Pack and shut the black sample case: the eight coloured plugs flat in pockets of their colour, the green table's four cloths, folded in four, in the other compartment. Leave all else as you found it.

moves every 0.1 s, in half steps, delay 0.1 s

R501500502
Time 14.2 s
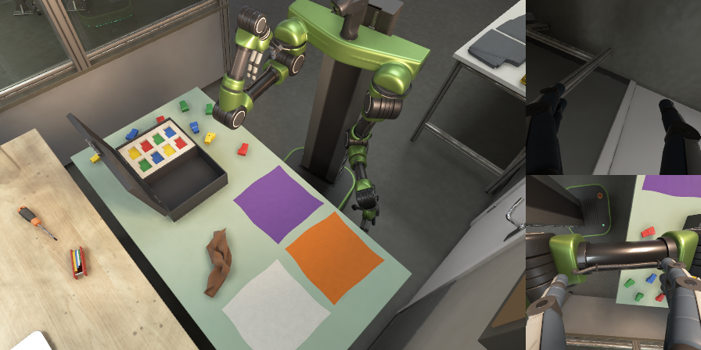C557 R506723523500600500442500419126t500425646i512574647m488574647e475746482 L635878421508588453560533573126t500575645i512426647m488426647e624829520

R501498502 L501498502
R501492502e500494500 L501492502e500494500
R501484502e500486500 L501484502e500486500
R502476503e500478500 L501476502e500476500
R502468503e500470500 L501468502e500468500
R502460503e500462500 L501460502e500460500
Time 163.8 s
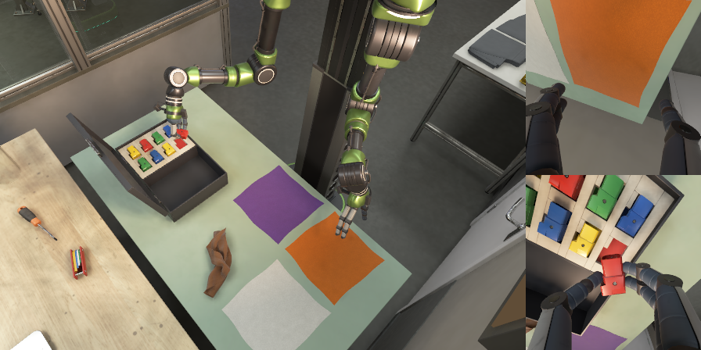C557 R423774481500600500524500597026t500477645i512520646m488521647e506733531 L587778381499588452574533559126t500575645i512426647m488426647e597729481

R492506502498550501500
R493506504499552503500
R495508503501552502500
R495512503501550502500
R496516500500548500500
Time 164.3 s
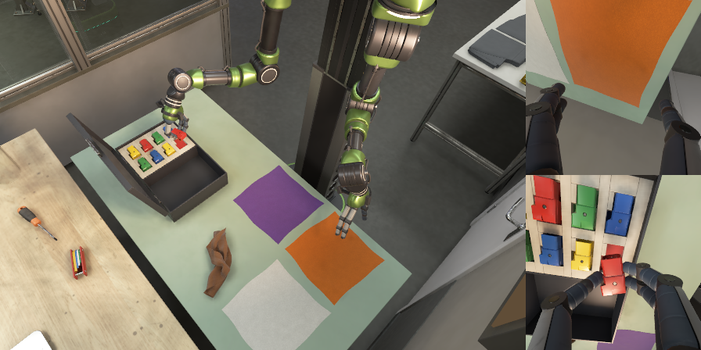C557 R421776482500600500557500582026t500477645i512520646m488521647e509733531 L587778381499588452574533559126t500575645i512426647m488426647e597729480

R497524502500538500500
R498526501500526500500
R499522503
R501512502
hold
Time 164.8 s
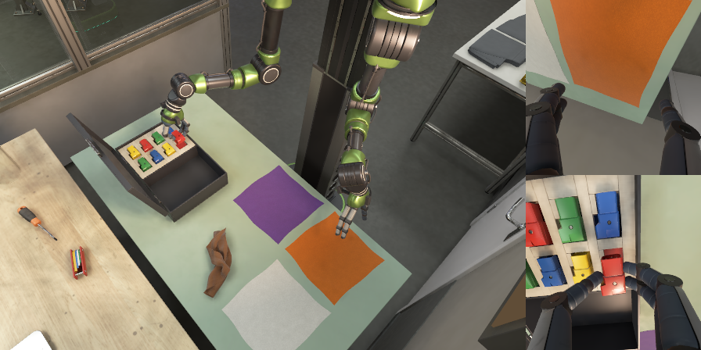C557 R420780481501600500575500566026t500477645i512520646m488521647e510733532 L587778381499588452574533559126t500575645i512426647m488426647e597729480

hold
hold
R503514501498502501500
R505526501
R505534501
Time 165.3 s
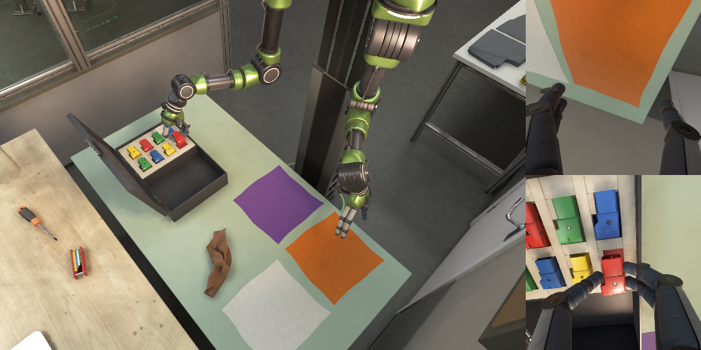C557 R420782481500600500576500565026t500477645i512520646m488521647e510733532 L587778381499588452574533559126t500575645i512426647m488426647e597729480

R504528502
R503520501
R501516502
hold
hold
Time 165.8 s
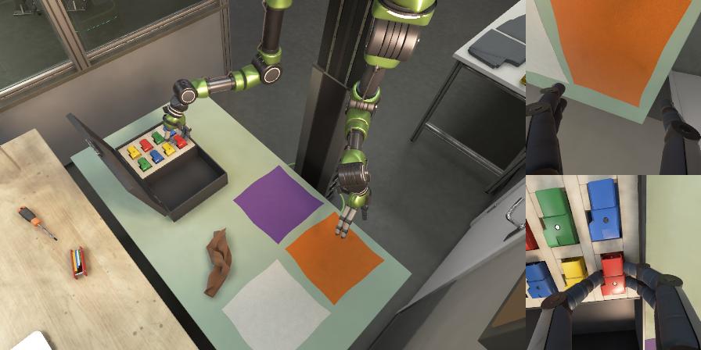C557 R421788482500600499576500565026t500477645i512520646m488521647e511733532 L587778381499588452574533559126t500575645i512426647m488426647e597729480

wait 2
Rt500507498i500495499m500492498
Rt500502499i500498499m500497499
Rt500499500i500501500m500501500
Rt500498500i500502500m500502500
Rt500497500i500504500m500504500
hold
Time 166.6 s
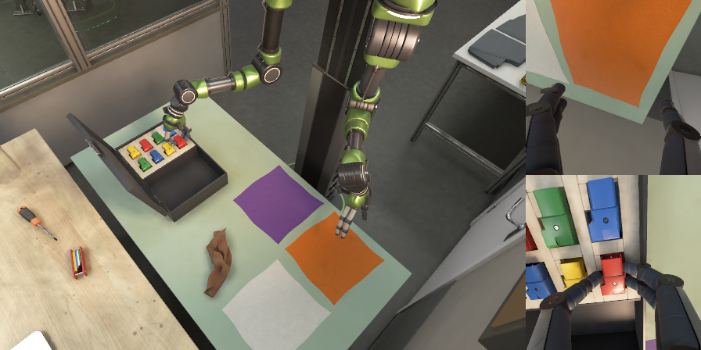C557 R421788482500600499576500565030t500476645i512521646m488523647e511733532 L587778381499588452574533559126t500575645i512426647m488426647e597729480

Ri500504500m500503500
hold
R503498501
R503494501
R503486501
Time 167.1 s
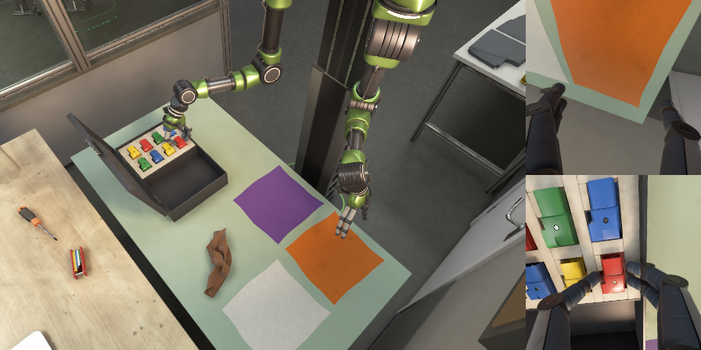C557 R421788482500600499576500565036t500473645i512526647m488526647e511733532 L587778381499588452574533559126t500575645i512426647m488426647e597729480

R501478502
R501470502
R501464502
R501464502
R503472501t500499500
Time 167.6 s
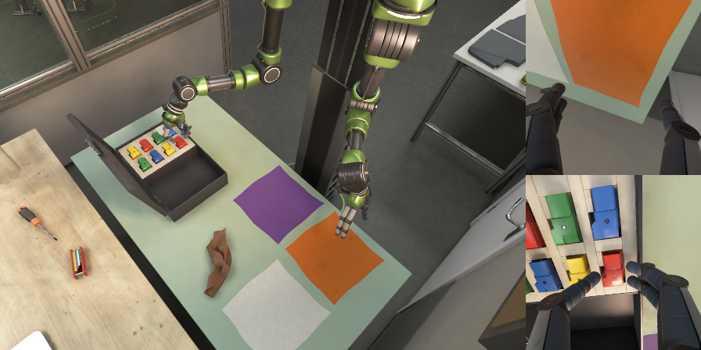C557 R421783482500600499576500565036t500473645i512526647m488527647e511733532 L587778381499588452574533559126t500575645i512426647m488426647e597729480

hold
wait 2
R501498502
hold
B498503500
B491511500
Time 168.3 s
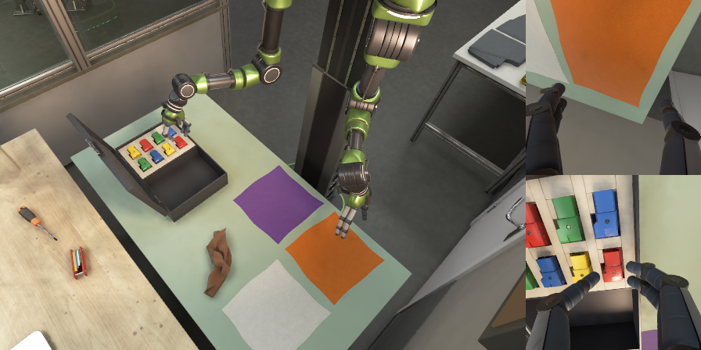C557 R421780482500600499576500565037t500472645i512526647m488527647e511733532 L587778381499588452574533559126t500575645i512426647m488426647e597729480

B481522500
R510494501501500502500 B472533500
B465541500
B461546499
R506498499 B461547499
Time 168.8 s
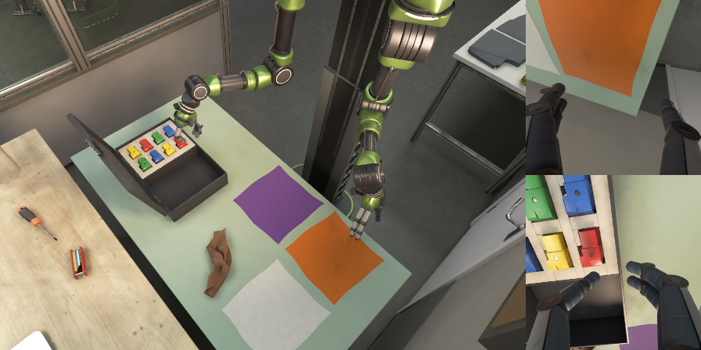C557 R440780479500600500576500565037t500472645i512526647m488527647e534733530 L606778379499588452574533559126t500575645i512426647m488426647e619729478

B463544500
B468538500
B476528500
B486517499
hold
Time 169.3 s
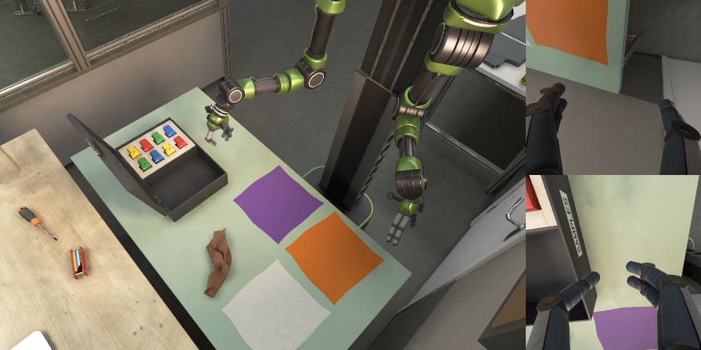C557 R466780476499600500576501565037t500472645i512526647m488527647e554733526 L632778375498588452574534559126t500575645i512426647m488426647e641729475

hold
hold
hold
hold
hold
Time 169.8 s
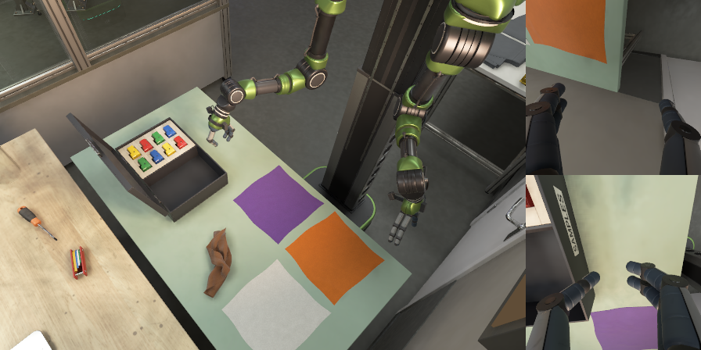C557 R465781476500600500576500565037t500472645i512526647m488527647e556733526 L631778375499588452574533559126t500575645i512426647m488426647e642729474

hold
hold
hold
hold
hold
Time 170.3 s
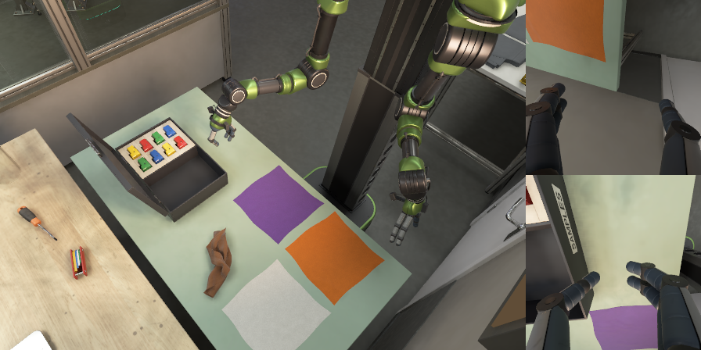C557 R466781476500600500576500565037t500472645i512526647m488527647e556733526 L632778375498588452574533559126t500575645i512426647m488426647e642729474

hold
hold
R509496495500494500500t500499500i500502500m500501500 L489500490498498504500t500494500i500506500m500506500
R515496486500486500500 L474502476494494509500t500488500i500512500m500512500
R525496471500474500500 L449508458489488516500t500488500i500512500m500512500
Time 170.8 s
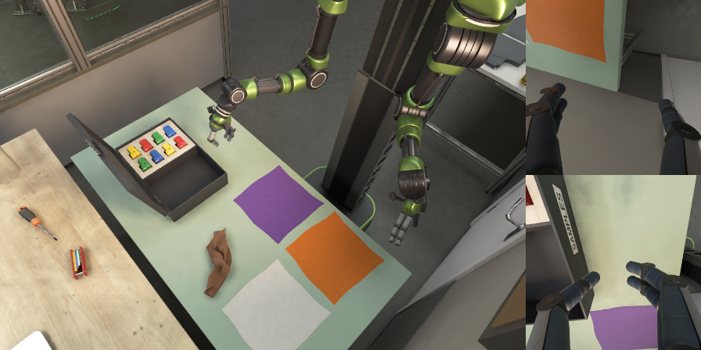C557 R466780476500600500576500565038t500472645i512526647m488527647e556733526 L632778375498588452574534559126t500574646i512428647m488428647e642729474

R531496463500466500500 L429512445487482522500t500489500i500511500m500511500
R536496455500460500500 L416514439488478526500t500489500i500511500m500511500
R539496453500456500500 L409516438489476528500t500489500i500511500m500511500
R537496449500456500500 L408516444490474530500t500489500i500511500m500511500
R537496449500454500500 L403516449493474530500t500489500i500511500m500511500
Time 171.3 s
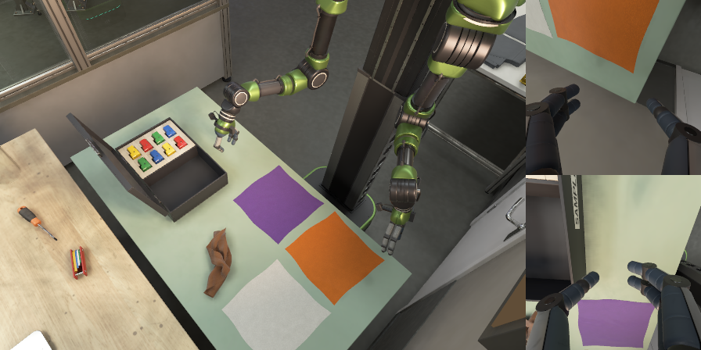C557 R472780468500600500559500581039t500471645i512528647m488527647e557733526 L618780364493583445561548564091t500555646i512447647m488447647e642732464

R534496449500454500500 L401516457495472531500t500489500i500511500m500511500
R533498450500454500500 L399518461497470530500t500489500i500511500m500511500
R532498448499454498500 L397518469500468531500t500489500i500512500m500512500
R530498449499454498500 L397520473504466530500t500488500i500512500m500512500
R529498447499454498500 L397520480506466529500t500496499i500503499m500503499
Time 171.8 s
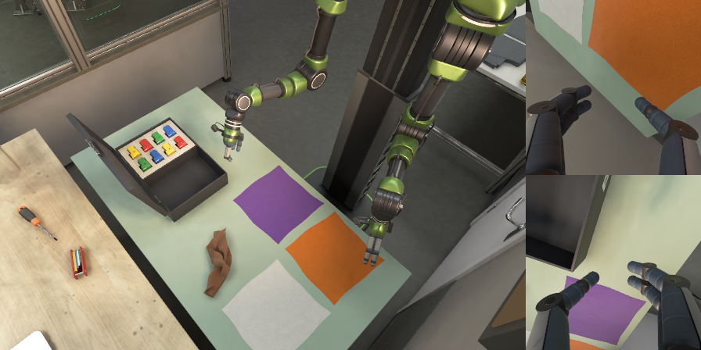C557 R479780458499600501531499595039t500471645i512528647m488527647e554733524 L598784355488579440535560572058t500538646i512463647m488463647e638733452

R528498450500454500500 L397520488509466527500t500484496i500512497m500512497
R527500448500454500500 L399520496513466525500t500496499i500503499m500503499
R525502448500454500500 L399520503516464526500t500487497i500510498m500510498
R522506444499454498500 L400520509519464524500t500504502i500498502m500498502
R520510444499454498500 L402520515520464521500
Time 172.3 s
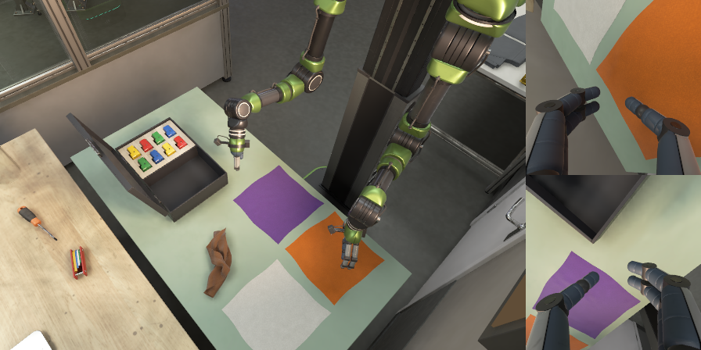C557 R484780447499600501499499600039t500471645i512528647m488527647e550732519 L576788352489581442505559581033t500524644i512474645m488474645e631733441

R519514442500456500500 L403520521521464520500i500496501m500496501
R519516442500456500500 L405522529524466516500
R517520443500456500500 L407520535525466515500
R515522447499456498500 L408520541527466514500
R511524449500458500500 L411518547528466511500
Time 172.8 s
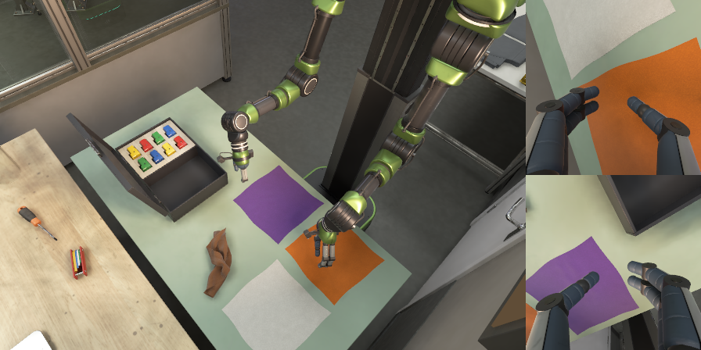C557 R488783435499600501467499595039t500471645i512528647m488527647e544730512 L557793357492588452477545586040t500529646i512472646m488472646e623732433

R510524452500458500500 L412518551530466510500
R508526455500460500500 L415516556530466507500
R507528461500460500500 L417514560532468506500
R503530466499468498500 L420512565534468505500
R501532471500476500500 L422508568534470503500
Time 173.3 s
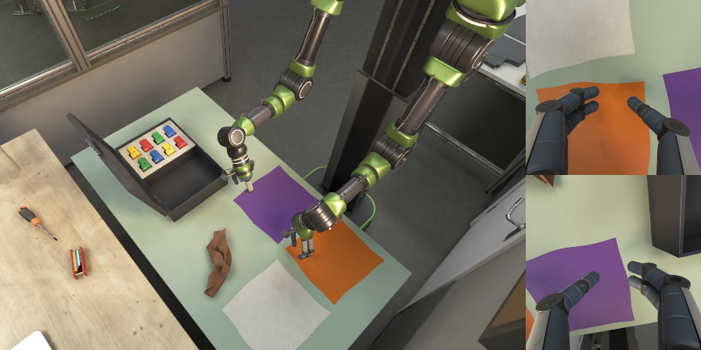C557 R489788425499600501441498581039t500471645i512528647m488527647e537727503 L539797367496595470454525585040t500529646i512472646m488472646e613729427

R500538477500486500500 L423506574535470500500
R501544478 L428506574535470500500
R500542484 L438504568529474499500
R500534488 L453504554523480500500
R501520495 L472500535
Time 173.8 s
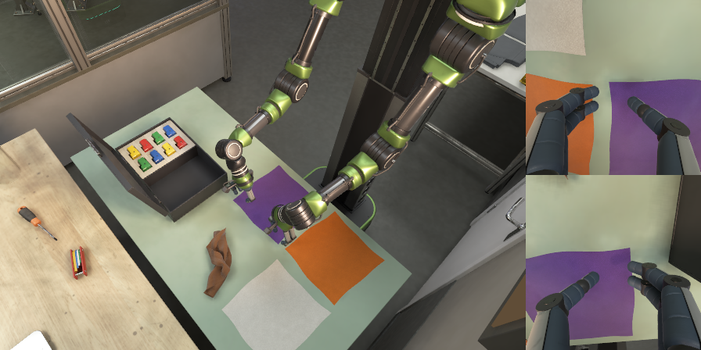C557 R489797420499600501433498574039t500471645i512528647m488527647e533723496 L523799382501600492436506577040t500529646i512472646m488472646e603724423

R502510499 L488500519507494500500
hold
hold
hold
hold
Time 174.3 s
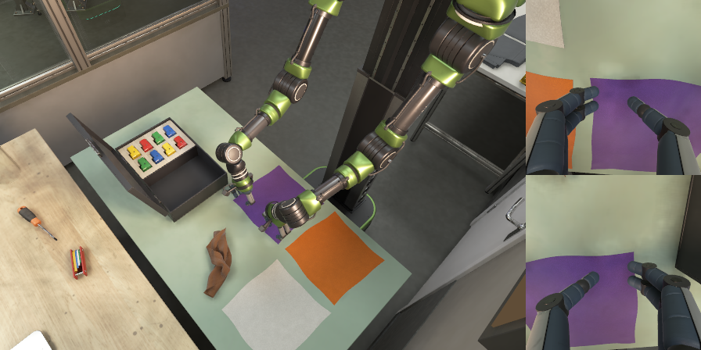C557 R489799419499600501433498574039t500471645i512528647m488527647e532722495 L520800386501600499432502574040t500529646i512472646m488472646e600723423

hold
L503498501
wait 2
R503510501 L504510502
R503520501 L503520501
R501528502 L503528501
R500528500 L500526500
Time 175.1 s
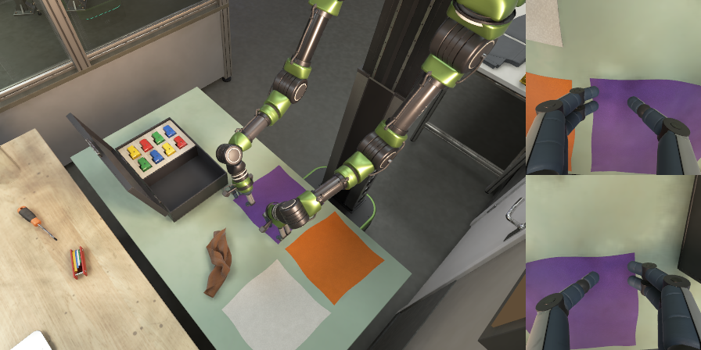C557 R489801419499600501433498574039t500471645i512528647m488527647e532722495 L520802386501600499432502574040t500529646i512472646m488472646e600723422

R501522502 L501522502
R501516502 L502516503
R504510502 L502512503
R503506501
R503504501
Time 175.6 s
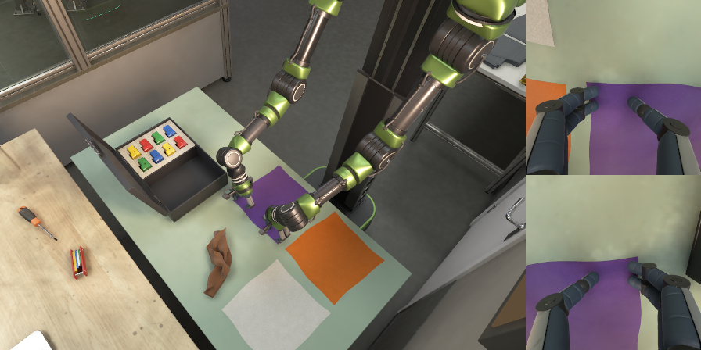C557 R489806419499600501433498574039t500471645i512528647m488527647e531721493 L520806386501600499432502574040t500528646i512472646m488472646e599722421

R501502502 L503502501
Lt500501500
hold
R501500502m500501500
Lt500501500
Rt500502500i500498500m500498500 L501502502t500498500i500501500m500501500
R503500501t500506499i500495499m500494499 L499502503t500494499i500504500m500504500
R503500498t500510497i500492498m500491498 L499502505t500490498i500507499m500507499
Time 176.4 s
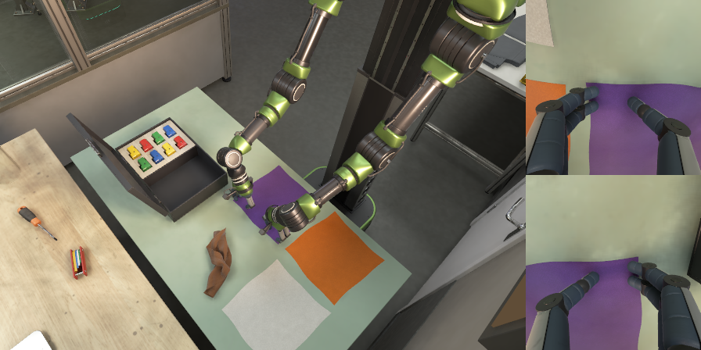C557 R489806419499600501433498574036t500473645i512526646m488526647e531721493 L520806386501600499432501574037t500527645i512473646m488473646e599722421

R505500497t500511497i500492498m500491498 L499500505t500489497i500508498m500508498
R505498497i500493499m500493499 L499500505t500490497i500507498m500507498
R507498496t500507499i500495499m500495499 L499498505t500493498i500506499m500506499
Ri500495499m500495499 L497498507t500495500i500505500m500505500
R508498498t500504500i500496500m500496500 L497498507i500504500m500504500
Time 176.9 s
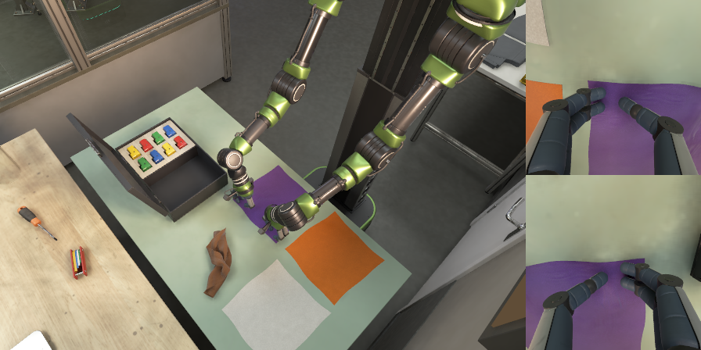C557 R490806418499600501433498574015t500485642i512517644m488516645e531721493 L519806387501600499432502574016t500515642i512482644m488482644e598722421

R505496497t500496503i500502502m500503502 L497498507t500505503i500498502m500498502
R505498497t500496503m500503502 L497498507t500504502i500498501m500498501
R505498497t500501500i500500501m500499500 L496498505t500499500i500501500m500501500
R507498496t500499501i500501501m500500501 L497500507t500502501i500499501m500499501
R507498496t500503499i500497499m500497499 L497498507t500499500i500502500m500502500
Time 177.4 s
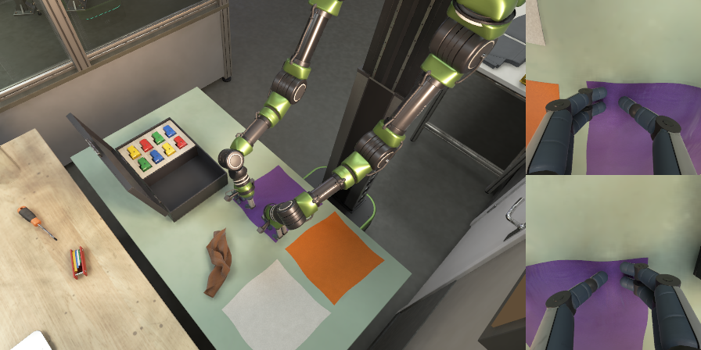C557 R490806417499600501433498574015t500484644i512517646m488516646e531721492 L518806388501600499432502574015t500515644i512483645m488483645e598722422

R507498496t500506498i500494498m500495498 L497498507t500495499i500505499m500505499
R505500497t500509497i500493498m500493498 L497500507t500492497i500507498m500507498
R505498497i500494499 L497500507i500506498m500506498
R507498496t500504499m500496499 L497498507t500495499i500505499m500505499
R507498496t500497503i500500502m500500502 L497498507
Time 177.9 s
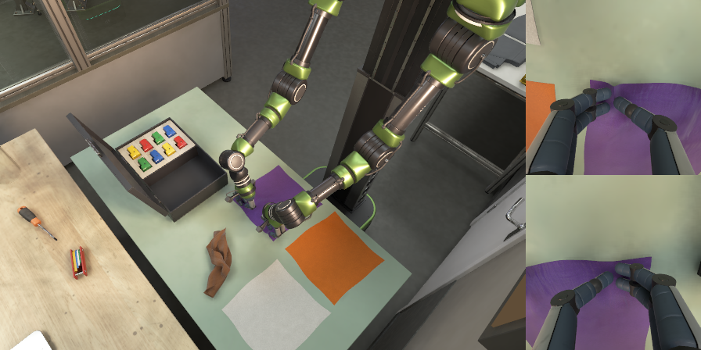C557 R492806416499600501433498574000t500492642i512510644m488509644e531721492 L517806389501600499432502574001t500508641i512490644m488490644e597722422

R505498497t500497504i500500503 Lt500498500
Rt500498503i500499502m500500502 Lt500497500i500503500m500503500
R503498501t500502501i500497501m500497501 L501498502
Rt500504500i500495500m500496500 L501498502m500503500
Rt500504500i500495500m500495500 Lt500497499i500503499m500503499
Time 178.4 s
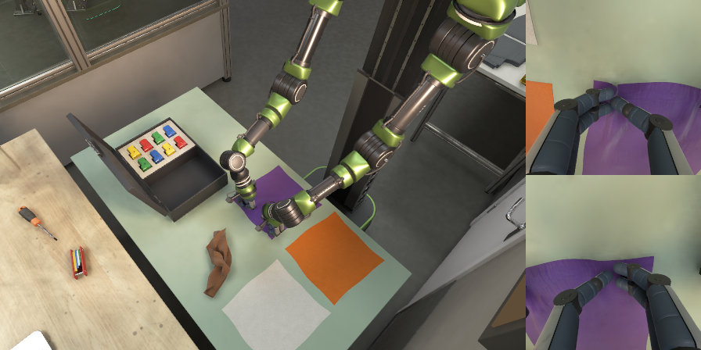C557 R492806415499600501433498574000t500491645i512508647m488508647e531721491 L517806390501600499432502574000t500505642i512492644m488493644e597722422

Rt500504500i500495500m500495500 Li500504499
Rt500504500i500495500m500495500 Lt500497499m500503499
Rt500505500i500495500m500495500
Rt500503499i500498499m500498499
Rt500508496i500494497m500494497 Lt500496499
Rt500512494i500490495m500490495
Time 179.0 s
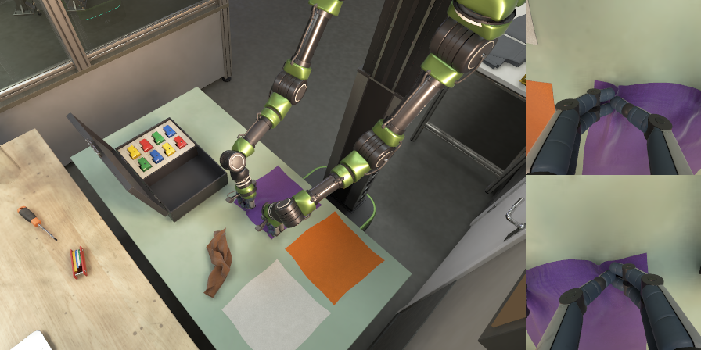C557 R492806415499600501433498574000t500494646i512504648m488503647e532721491 L517806390501600499432502574000t500505642i512493645m488494644e597722422

Rt500513494i500489496 Li500504499
Ri500490496 Lm500503499
Rt500511495 Lm500504499
Lt500496498
Li500505498
R501494502499500498500
R501488502496500498500m500491496
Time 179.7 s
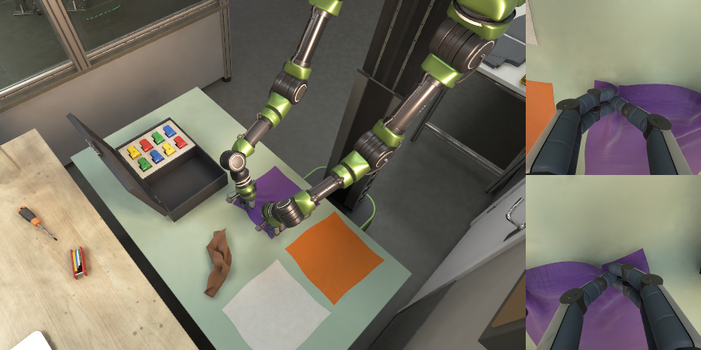C557 R492806415499600501433498574000t500496645i512502647m488502646e532721491 L517806390501600499432502574000t500505643i512493645m488494645e597722422

R499484503t500506496i500496497m500496497
R499484503t500491500i500510500m500510500
R499488505t500479500i500521500m500521500
Rt500478501i500519500m500519500
R499496505t500483500i500518500m500518500
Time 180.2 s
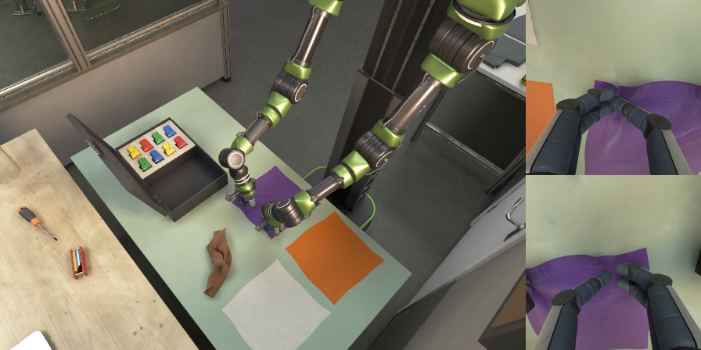C557 R492804415500600499433500574014t500484645i512514647m488514646e532721493 L517806390501600499432502574000t500505643i512494645m488494645e597722422

R498498504t500491500
R496498505
R496498505
R497498507
R497498507
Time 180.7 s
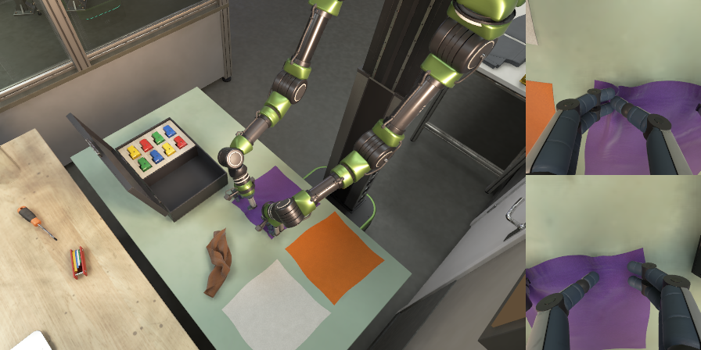C557 R491803416500600500433500574040t500471645i512528646m488528646e532721493 L517806390501600499432502574000t500505643i512494645m488494645e597722422

hold
R497498507
hold
hold
hold
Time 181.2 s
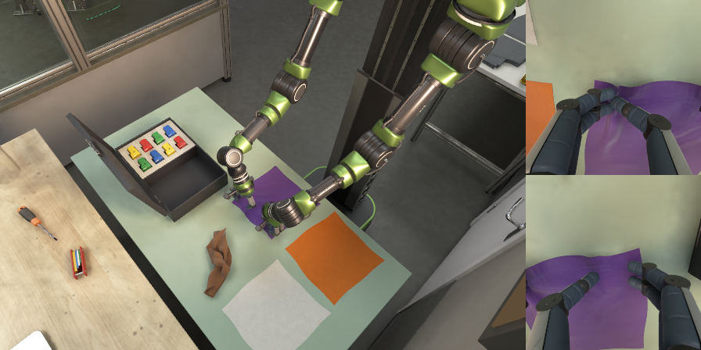C557 R490803417500600500433500574040t500471645i512528646m488528646e531722494 L517806390501600499432502574000t500505643i512494645m488494645e597722422

hold
R494504501
R489510502
R488512500
R494512501
R498510501
R501508502
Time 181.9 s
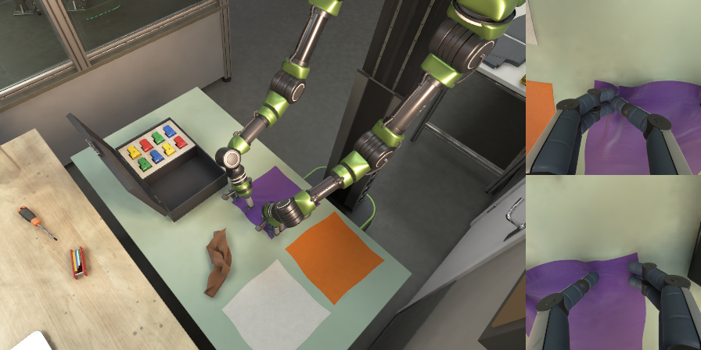C557 R488805417500600500433500574040t500471645i512528646m488528646e529720492 L517806390501600499432502574000t500505643i512494645m488494645e597722422

hold
hold
hold
hold
R504502500t500502500i500499500m500499500
Rt500506499i500496500m500496500
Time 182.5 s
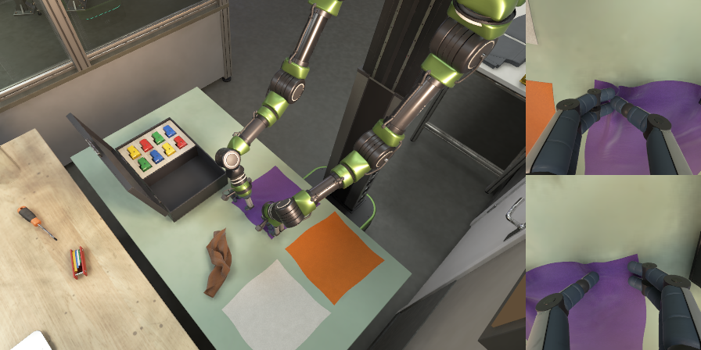C557 R488806417500600499433500574040t500471645i512528646m488528646e529720492 L517806390501600499432502574000t500505643i512494645m488494645e597722422

R506502499t500510498i500492499m500493499
R508502498t500511497i500491498m500492498
R507502496t500509498i500492499m500492499
R507500496t500507498i500494499m500494499
R505500497t500505499i500495499m500495499
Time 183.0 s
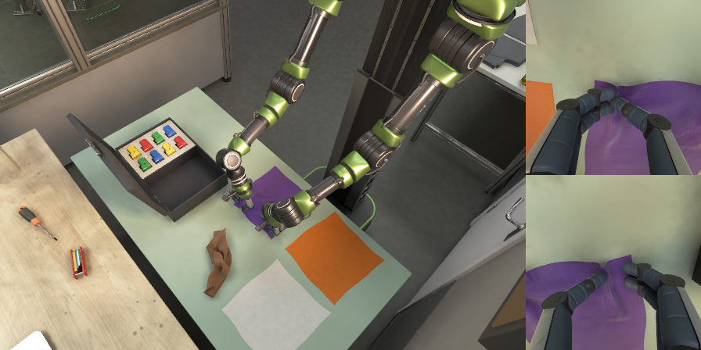C557 R489806416500600500433500574020t500483643i512519645m488520645e529720491 L517806390501600499432502574000t500505643i512494645m488494645e597722422

R505500497t500504500i500496500m500495500
R505498497t500503500i500496500m500496500
R505498497t500503500i500497500m500496500
R506498499t500503500i500496500m500496500
R507498496t500503500
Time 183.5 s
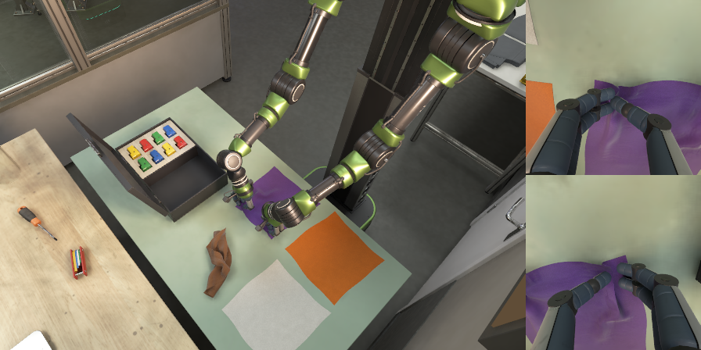C557 R490807415500600500433500574007t500489642i512513644m488513644e530720491 L517806390501600499432502574000t500505643i512494645m488494645e597722422

Rt500503500i500496500m500497500
R507498496t500504499m500497499
Ri500496499m500497499
R507498496t500503499m500497499
R507498496m500497500
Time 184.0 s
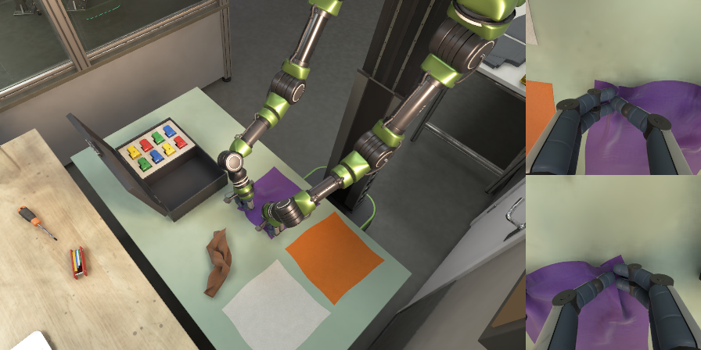C557 R490807415500600500433500574000t500494642i512508644m488509644e530720491 L517806390501600499432502574000t500505643i512494645m488494645e597722422

R507498496t500502500i500498500
hold
Rt500502500i500498500m500498500
Ri500497500
Rt500502499m500497499
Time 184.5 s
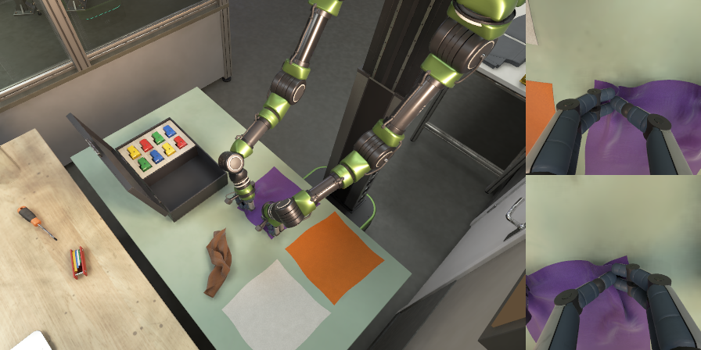C557 R491806414500600500433500574000t500496642i512506644m488506644e530719490 L517806390501600499432502574000t500505643i512494645m488494645e597722422

Rt500503499i500497499
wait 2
R504492502498500501500 L504492502499500503500
R506482506498500504500t500503499i500497499 L505482504498500504500
R508468509495500508500m500497499 L510470508495500508500
R513456513492500510500 L513458511493500511500
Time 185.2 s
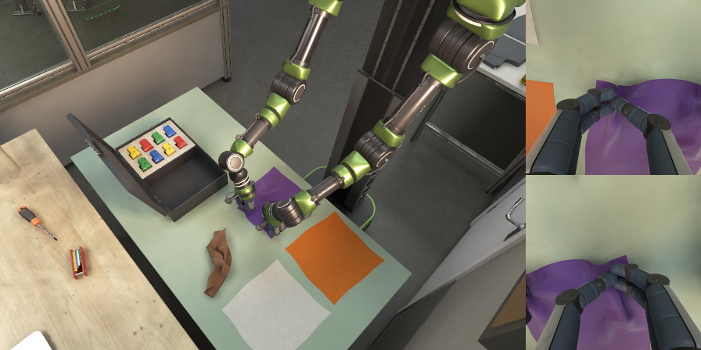C557 R491806414499600499433500574000t500496642i512505644m488506644e531720491 L517805390500600498432501574000t500504642i512494645m488494645e598723423

R516450518487500513500 L519452516490502515500
R521450523486500515500t500503499 L522450517487500517500
R525454527486500515500 L526454519484500517500
R528458527486500515500t500498503i500500502m500500502 L527456521484500517500
R530462531486500515500 L528460523484500517500
